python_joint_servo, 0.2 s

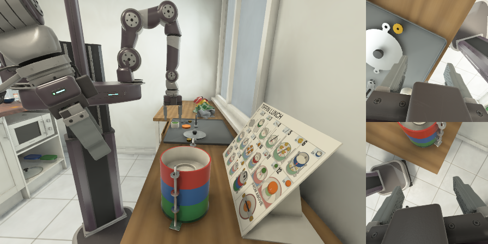R joints -5 35 23 74 28 49 -99, 536 -70 1119, 3 36 -93, 100 -9 0, 94. L joints 64 9 53 121 -16 -3 -75, 152 372 1001, 1 -1 -100, -45 -89 0, 70. Torso joints 873. Base. Camera 872 -117 1250, -75 59 -30, 61 79 1
right.servo_j([-0.079, 0.610, 0.397, 1.288, 0.497, 0.848, -1.733])
right.gripper.move(0.094)
left.servo_j([1.121, 0.151, 0.927, 2.107, -0.278, -0.047, -1.312])
left.gripper.move(0.070)
torso.move(0.873)
base.move(0.000, 0.000, 0.000)

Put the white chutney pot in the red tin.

right.servo_j([-0.081, 0.614, 0.395, 1.285, 0.495, 0.848, -1.730])
left.servo_j([1.351, 0.201, 0.950, 2.005, -0.370, -0.020, -1.398])
